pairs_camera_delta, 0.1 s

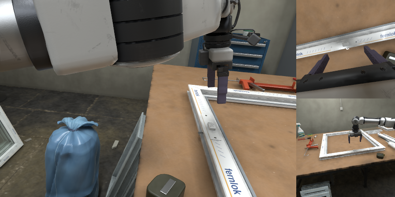R 188 -23 580, 9 92 39, -6 40 -92, 110. Camera 359, 8 -91 -40

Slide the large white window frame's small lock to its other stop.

position x=-1 y=-8 z=-3 rotation rx=-0.2 ry=+0.0 rz=+0.1
